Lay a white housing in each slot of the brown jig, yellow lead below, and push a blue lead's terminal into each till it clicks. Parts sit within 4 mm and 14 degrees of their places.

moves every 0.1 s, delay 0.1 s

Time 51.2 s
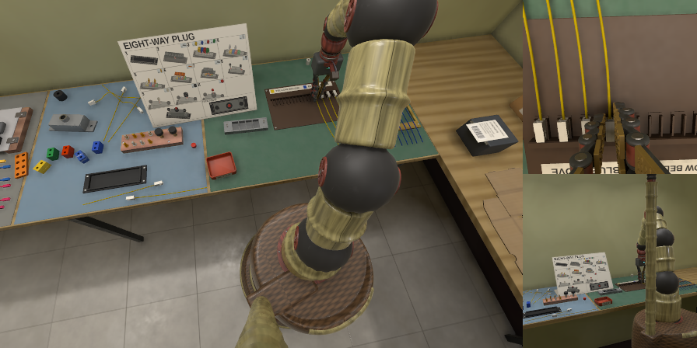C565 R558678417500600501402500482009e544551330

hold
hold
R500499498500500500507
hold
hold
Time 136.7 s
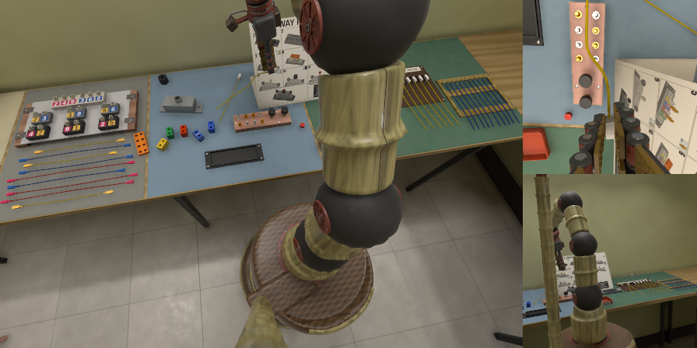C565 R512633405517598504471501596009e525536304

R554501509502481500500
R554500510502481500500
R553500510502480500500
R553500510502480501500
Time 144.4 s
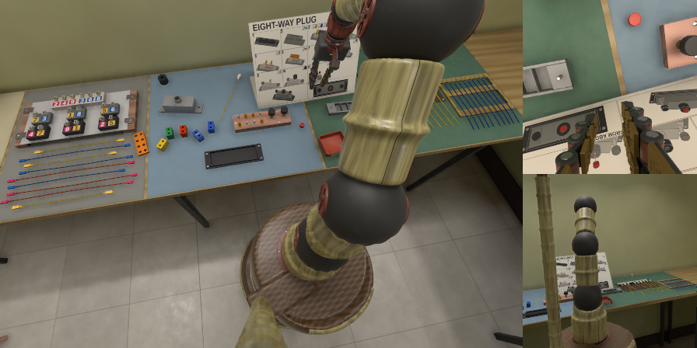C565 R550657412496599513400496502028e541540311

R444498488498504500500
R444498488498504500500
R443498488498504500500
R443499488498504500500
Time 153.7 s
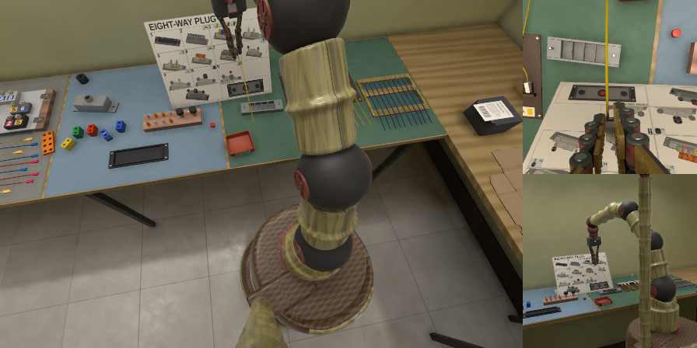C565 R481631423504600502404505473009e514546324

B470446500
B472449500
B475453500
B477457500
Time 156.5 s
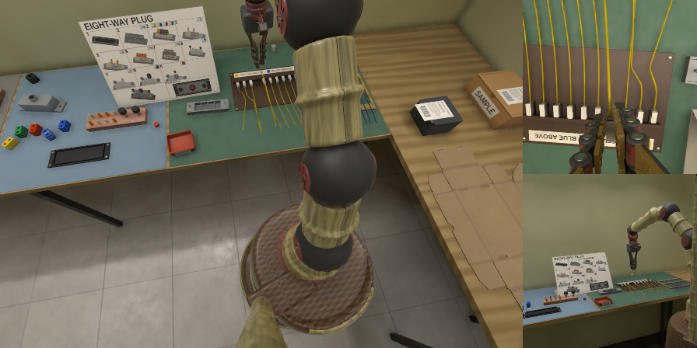C565 R500650431504600501404504474009e520550332

R497542509501505500500
R498535508501505500500
R499526506501504500500
R499518503501503500500
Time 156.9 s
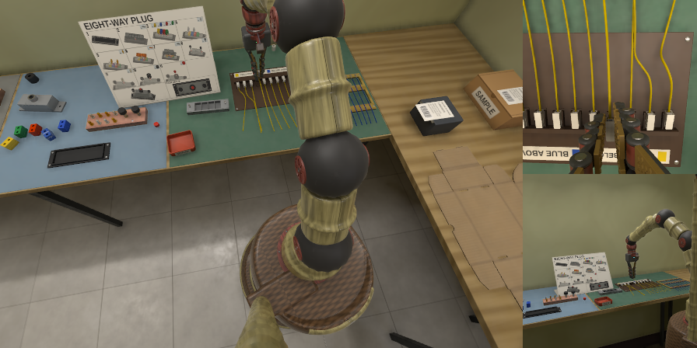C565 R500668435504600501402505480009e518558339

R499507501
hold
hold
hold
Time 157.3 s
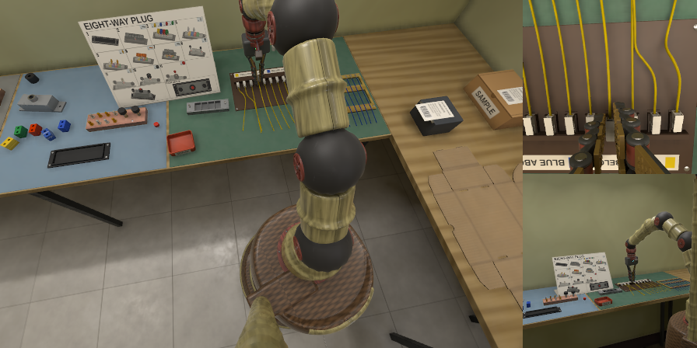C565 R499673436505600502402505483009e518561341

R499503500500499501500
R499508501
R500510501
R500507501500499500500
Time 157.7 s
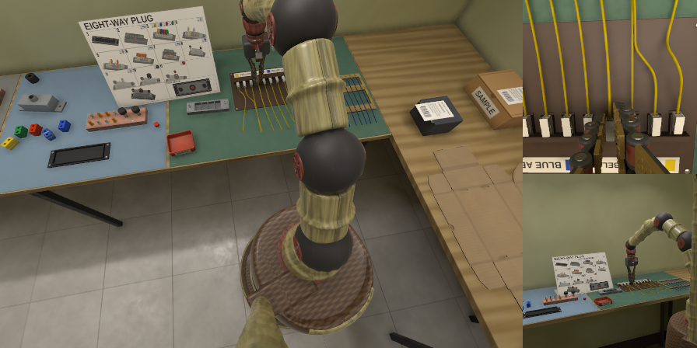C565 R499676437504600502402504482009e517562342

R500506500
R500505499
R500503499
hold
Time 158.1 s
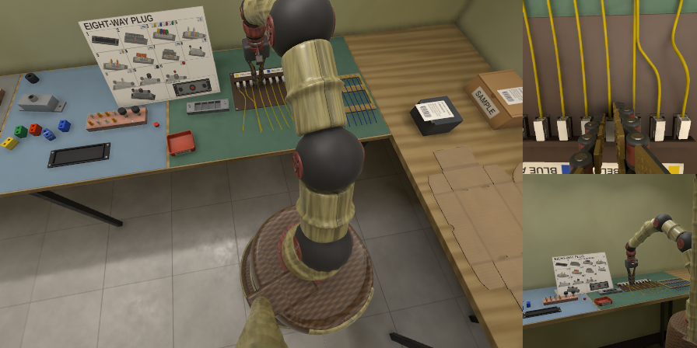C565 R499679437504600502402504481009e517563344

hold
R500499499500500500507
hold
hold
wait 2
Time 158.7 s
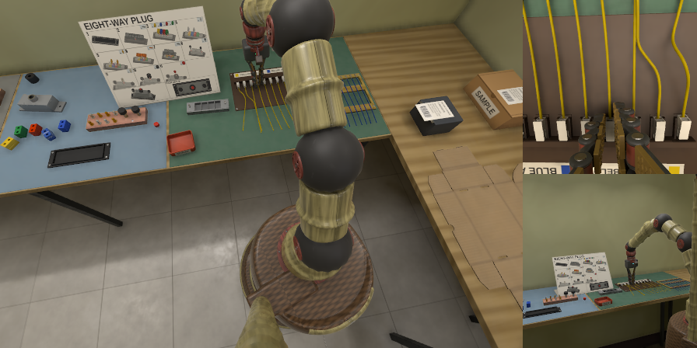C565 R499679437504600502402504481010e517564344

hold
hold
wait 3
R500494499
R500484499
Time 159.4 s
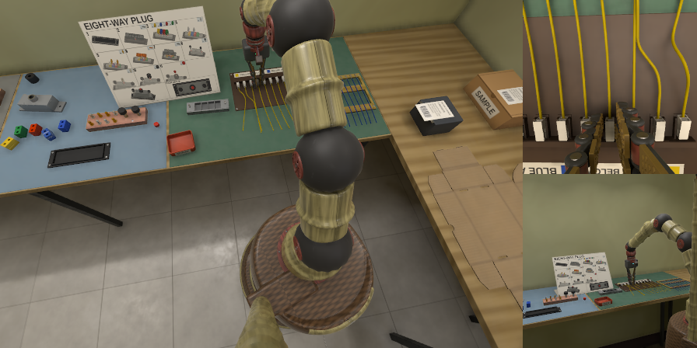C565 R499679437504600502402504481016e517564344

R505474499501500500500
R514467499503500501500
R529473499506501502493
R544487500509501503500
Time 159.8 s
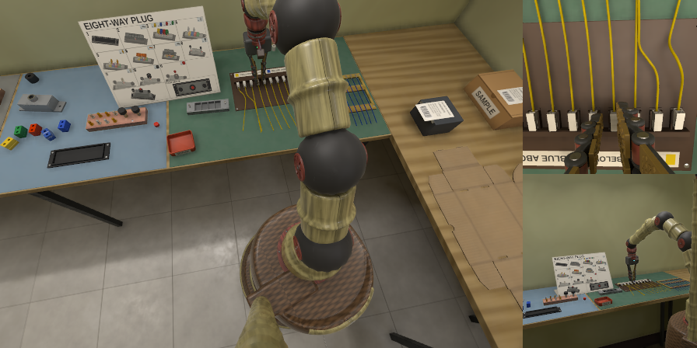C565 R502671437503600503402504481016e519559340

R554500500511500503500
R556504500511500503500
R556504500511500502500
R555503500511500502500
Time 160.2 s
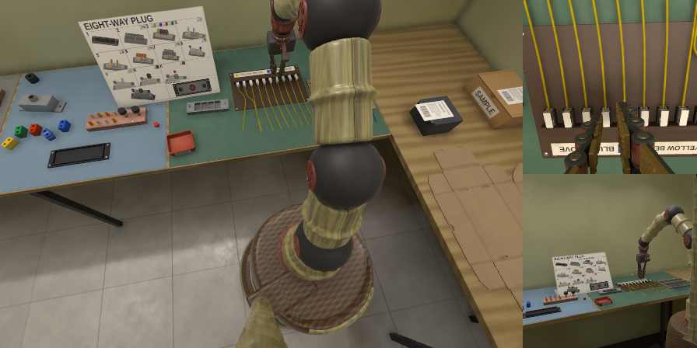C565 R521669437499598517402502482015e529552332

R555503499512500502500
R555503500512501503500
R553503499511501503500
R551503499510501502500
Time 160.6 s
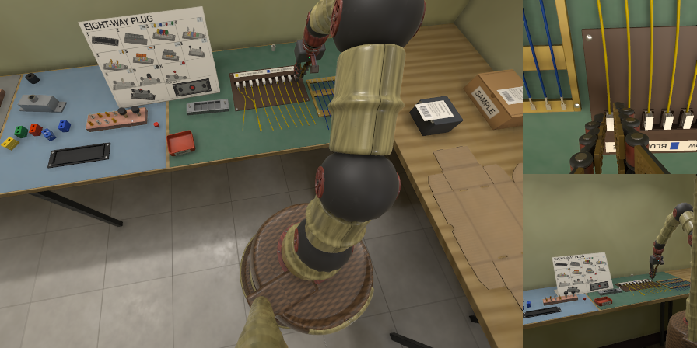C565 R544671438495594533402501483008e540550326

R542501500509500501500
R530501499506500501500
R517500499504500500500
hold
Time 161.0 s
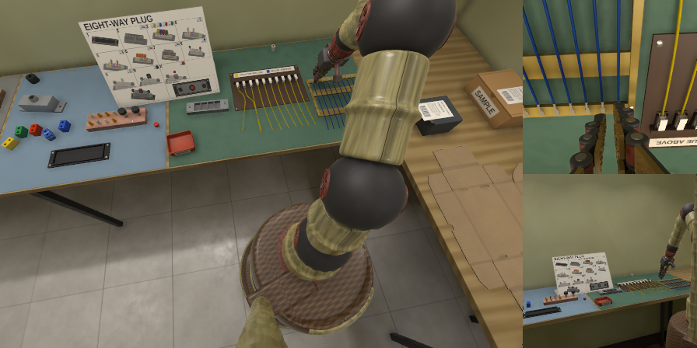C565 R561673438492589544401499483008e547551323

hold
R499498499
hold
R500501497
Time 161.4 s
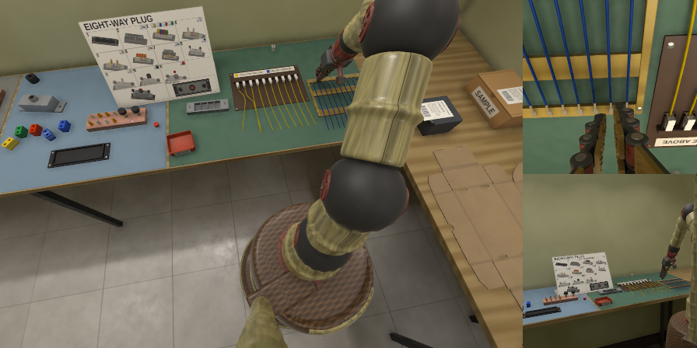C565 R563673438492589546401500483008e548551323

R499505495
R499509495
R499510497
R499509498
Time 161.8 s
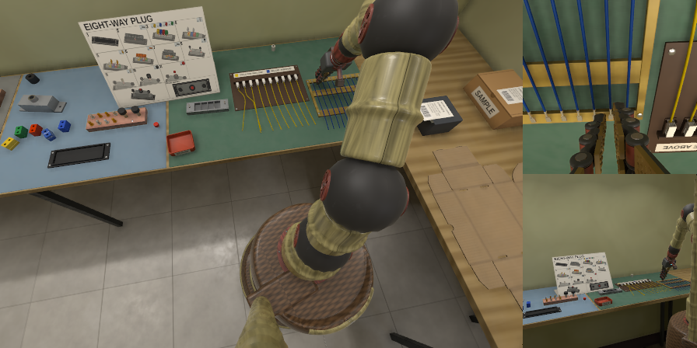C565 R563675437492589546401500483008e548552323

R499508498
R500506499
R500504499
R500501499
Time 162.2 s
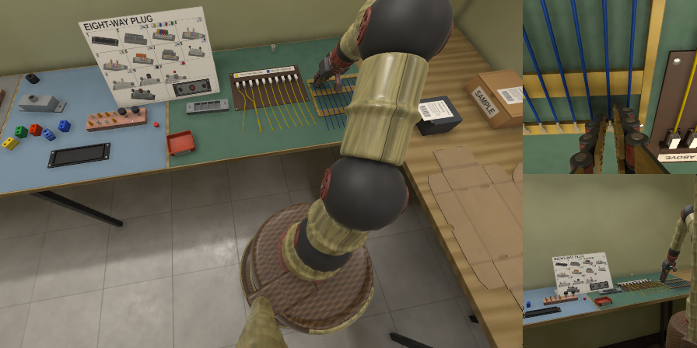C565 R563680436492589546401500483008e548553325

hold
hold
R500500499500500500491
hold
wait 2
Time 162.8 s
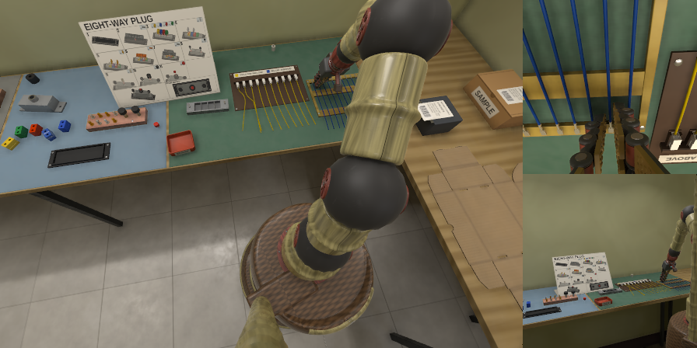C565 R563680437492589546401500483008e548554325

hold
hold
hold
hold
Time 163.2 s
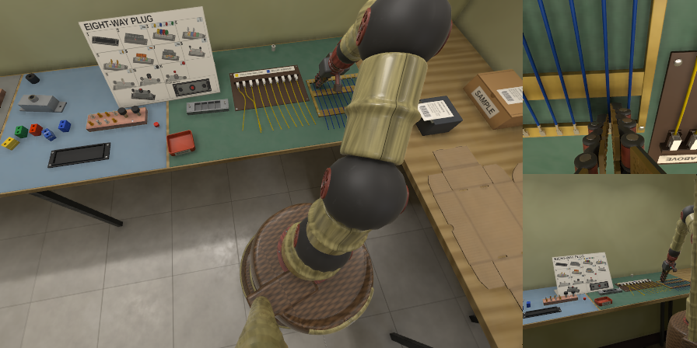C565 R563680437492589546401500483002e549554325

hold
hold
hold
hold
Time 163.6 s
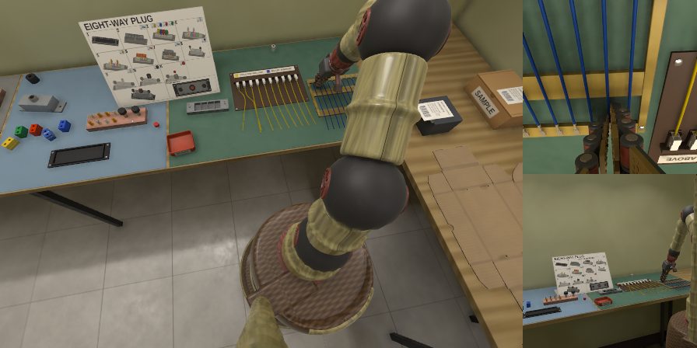C565 R563680437492589546401500483001e549554325

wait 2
R500491499
R500480498
R499465499
R498456498
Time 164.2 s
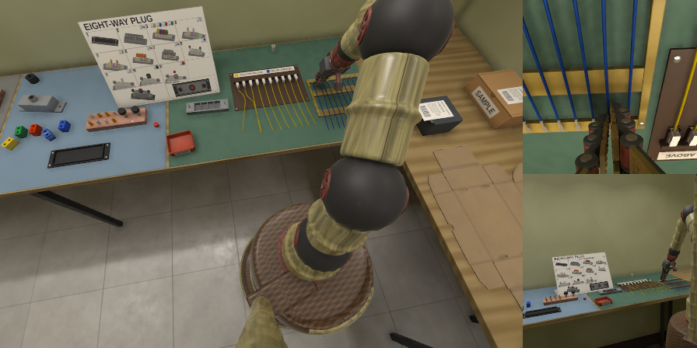C565 R563677436492588546401500483001e548552323

R496450498
R493450495
R483455490500501500500
R473464485
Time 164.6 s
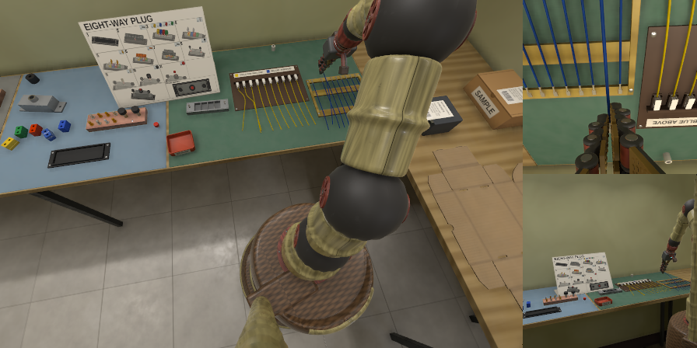C565 R561659436492588546401500483001e546545315

R464486482500501500500
R461508484
R469531493
R481541502500500501500
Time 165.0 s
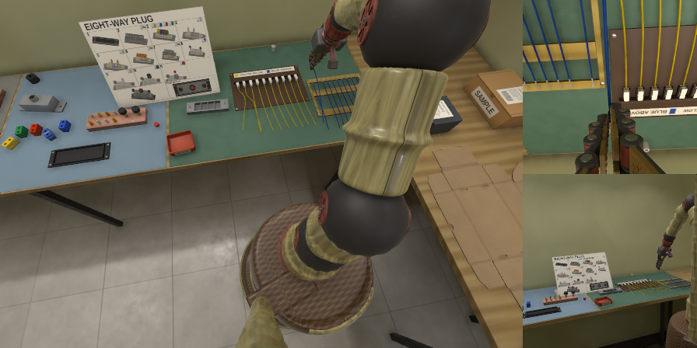C565 R548652430494588546401501485001e540540308

R492544507
R498538508
R500529506500500500500
R500520505
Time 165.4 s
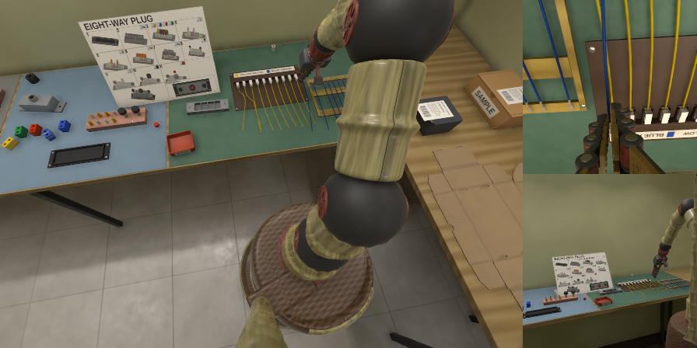C565 R543669432493589546401500485001e539546316

R499515503
R499512501
R499506500
hold
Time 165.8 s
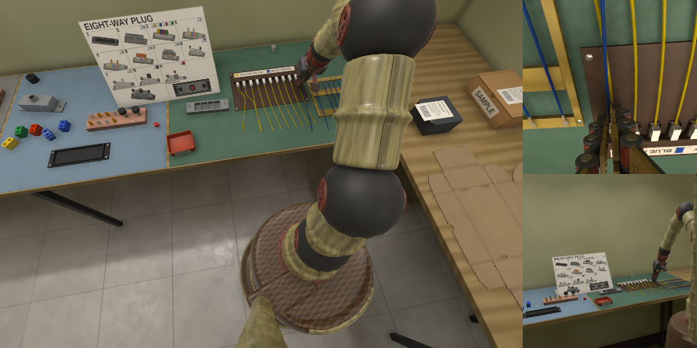C565 R543677434493589546401500485001e540550321

R500498499
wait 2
R498499499
R497500499
R497500500
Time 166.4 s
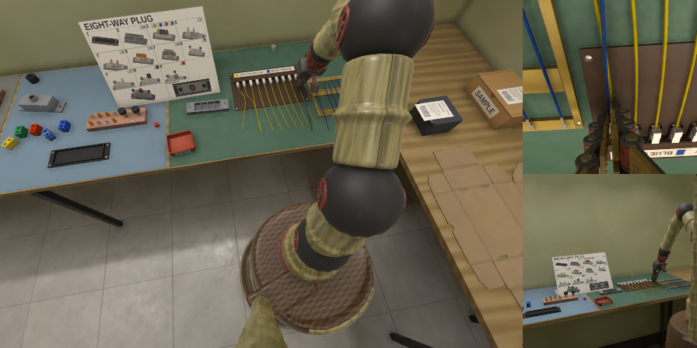C565 R543678434493589546401500485001e540550322

R498500501
R499499502
R499500502
R499500503
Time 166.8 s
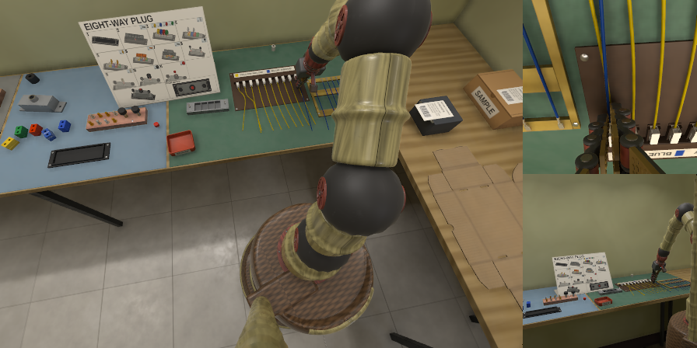C565 R542678435493589546401500485001e539550323

R499499502
R498499503501501500500
R498499503
R499497502
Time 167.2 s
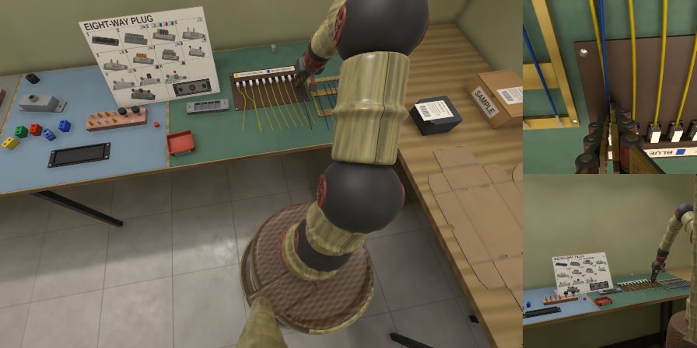C565 R542679436493589546401500485001e539551324

hold
hold
hold
R499498502
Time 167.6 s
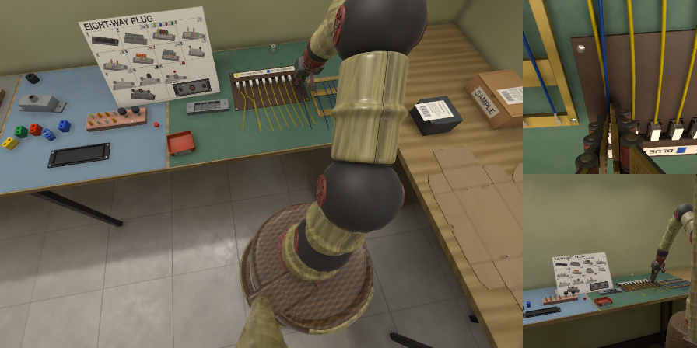C565 R542679437493588546401500486001e539551324

R498498506
R498498508
R498498508
R498497507501500500500
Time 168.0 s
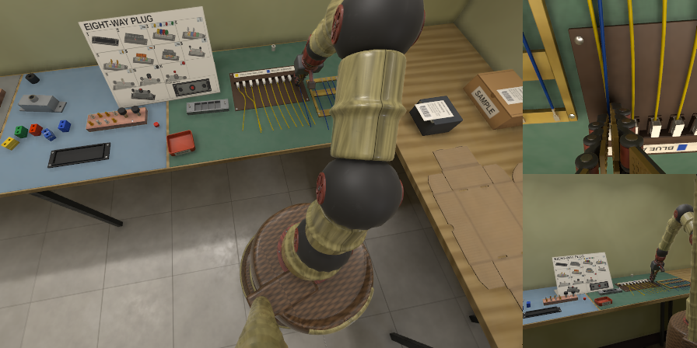C565 R541679439494589546401500486001e539552326

R499497506502500500500
R499496507503500501500
R498496509
R498495511504500500500
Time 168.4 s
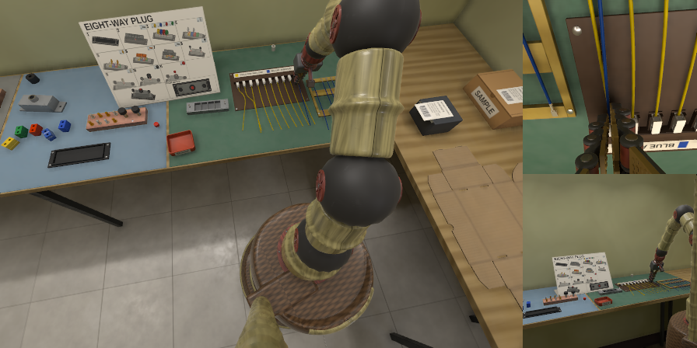C565 R541679441493588546401500486001e539553328

R498495512
hold
hold
R499496508503500500500
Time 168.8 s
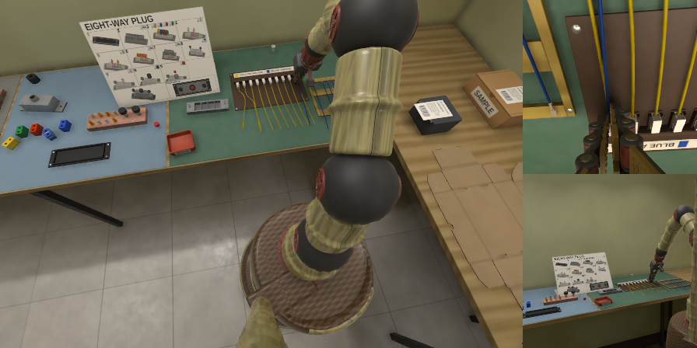C565 R540679443493588546401500486001e539553329

R500497505502500500500
R500498501501500500500
R501498499
R501499497500500500500
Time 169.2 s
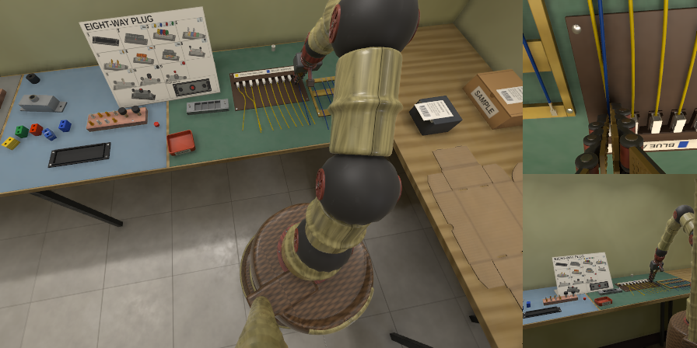C565 R541679442493589546401500486001e539553328

hold
R500499497
hold
R500499497
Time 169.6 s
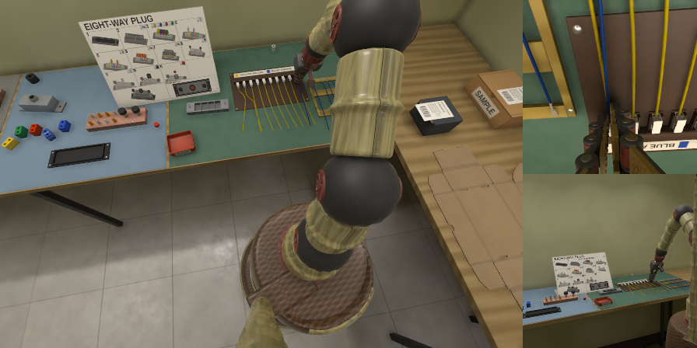C565 R541679441493589546401500486001e539552327

hold
R500499498500500500510
R500499498500500500504
hold
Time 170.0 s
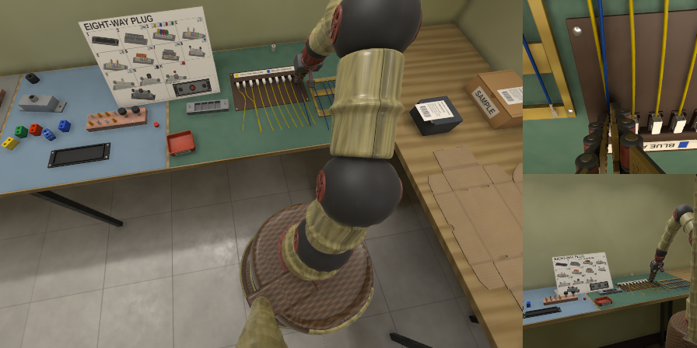C565 R541679441493588546401500486001e539552327

hold
hold
hold
R500498499
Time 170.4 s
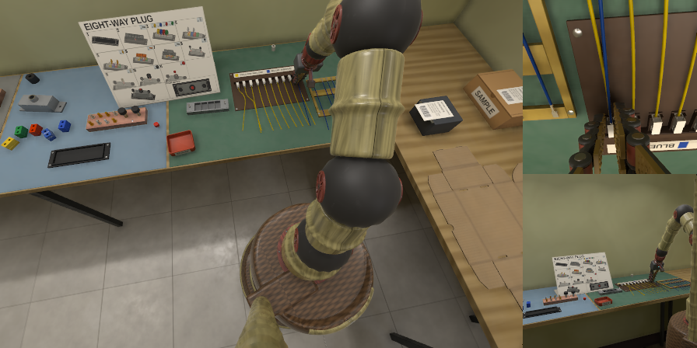C565 R541679440493588546401500486010e539552327

R500491499
R502483498
R511478496500499500500
R522481493
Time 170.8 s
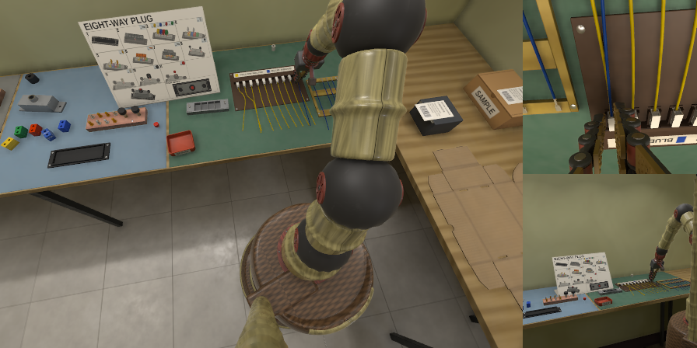C565 R542675440493589546401500486010e539551325

R532492491500499500500
R535502490500498500500
R529506491
R519503494
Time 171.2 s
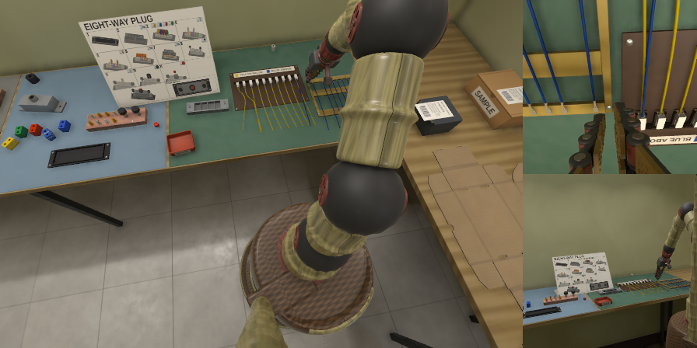C565 R554673437492589546401499483010e543550322

R509500496
hold
hold
hold
